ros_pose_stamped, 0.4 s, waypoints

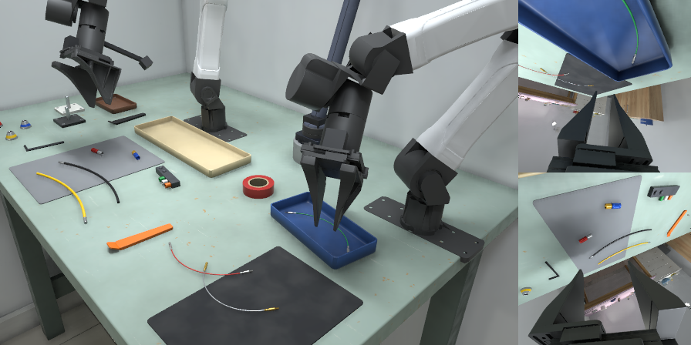R 333 -343 924, 46 33 -82, -11 94 32, 75. L 258 249 869, 61 28 -74, -43 90 -1, 26. Camera 701 591 1241, -59 -66 -47, -74 67 0
right_pose: {position: {x: 0.3328, y: -0.3434, z: 0.9235}, orientation: {x: -0.015, y: 0.955, z: 0.169, w: 0.243}}
right_gripper: {position: 0.0750}
left_pose: {position: {x: 0.2575, y: 0.2489, z: 0.8693}, orientation: {x: -0.205, y: 0.911, z: 0.075, w: 0.350}}
left_gripper: {position: 0.0257}

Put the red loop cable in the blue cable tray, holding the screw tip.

left_pose: {position: {x: 0.3141, y: 0.2269, z: 0.8612}, orientation: {x: -0.001, y: 0.935, z: 0.011, w: 0.353}}
left_gripper: {position: 0.0287}
